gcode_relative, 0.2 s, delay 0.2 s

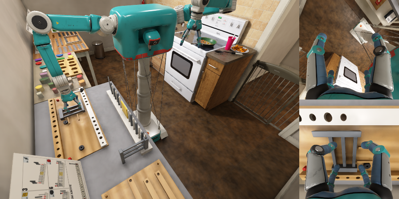R 130 -616 71, 0 -1 -100, 73 -68 1, 78, tips 0 -46 123, 46 0 123, 0 46 123, -45 0 123. L 329 151 446, 0 0 -100, 0 -100 0, 126, tips 0 73 123, 73 0 123, 0 -73 123, -73 0 123. Base. Camera 943 -498 764, -62 37 -69, 50 87 3

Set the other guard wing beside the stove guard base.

T1 G91 G1 X0.5 Y-6.4 Z-15.9 A0.1 B-0.2 C0.2 S78.2
